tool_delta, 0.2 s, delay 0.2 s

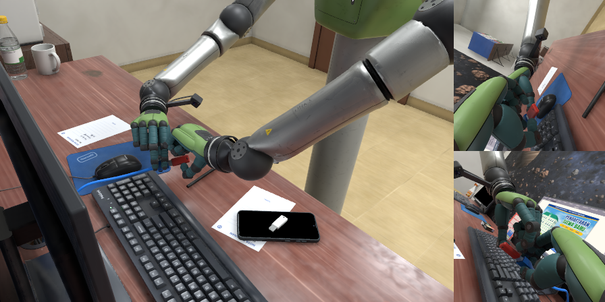R -123 458 618, 9 69 -72, 7 -73 -68, 6, tips 16 35 124, 24 57 125, 6 56 125, -10 43 55, -22 42 51. L -89 454 627, -58 78 23, 37 50 -78, 16, tips 17 -25 107, 17 -68 108, 6 -45 71, -10 -40 63, -22 -40 56. Camera 558, 2 56 83, 100 -4 0

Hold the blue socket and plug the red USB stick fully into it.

R500500500500500500494t502511496i499495499m500494497r500499500l501499501 L501501500501500499499t500500500i500500500m500501503r500500504l501501504
